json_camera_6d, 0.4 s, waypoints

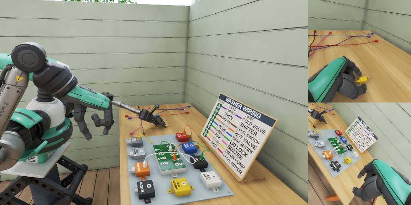R -146 76 455, 1 95 32, 84 -18 51, 15, tips 15 26 125, 15 68 125, 7 44 74, -10 40 66, -21 39 59. L 76 167 1314, 70 67 24, 2 32 -95, 15, tips 15 -26 124, 15 -68 126, 7 -44 74, -10 -40 66, -22 -39 59. Base. Camera 594, 0 -95 -32
{"right": {"position": [-0.146, 0.076, 0.455], "rotation": [-0.537, -0.262, 0.802, 0.844, -0.180, 0.506], "gripper": 0.015, "thumb": [0.015, 0.026, 0.125], "index": [0.015, 0.068, 0.125], "middle": [0.007, 0.044, 0.074], "ring": [-0.010, 0.040, 0.066], "little": [-0.021, 0.039, 0.059]}, "left": {"position": [0.076, 0.167, 1.314], "rotation": [0.710, -0.672, -0.212, 0.021, 0.321, -0.947], "gripper": 0.015, "thumb": [0.015, -0.026, 0.124], "index": [0.015, -0.068, 0.126], "middle": [0.007, -0.044, 0.074], "ring": [-0.010, -0.040, 0.066], "little": [-0.022, -0.039, 0.059]}, "base": [0.000, 0.000, 0.000]}

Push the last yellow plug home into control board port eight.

{"right": {"position": [-0.146, 0.076, 0.455], "rotation": [-0.537, -0.262, 0.802, 0.844, -0.180, 0.506], "gripper": 0.015, "thumb": [0.015, 0.026, 0.125], "index": [0.015, 0.068, 0.125], "middle": [0.006, 0.044, 0.074], "ring": [-0.010, 0.040, 0.066], "little": [-0.021, 0.039, 0.059]}, "left": {"position": [0.078, 0.173, 1.316], "rotation": [0.709, -0.672, -0.212, 0.021, 0.320, -0.947], "gripper": 0.016, "thumb": [0.014, -0.025, 0.125], "index": [0.015, -0.068, 0.126], "middle": [0.007, -0.044, 0.074], "ring": [-0.010, -0.040, 0.066], "little": [-0.021, -0.039, 0.058]}, "base": [0.000, 0.000, 0.000]}
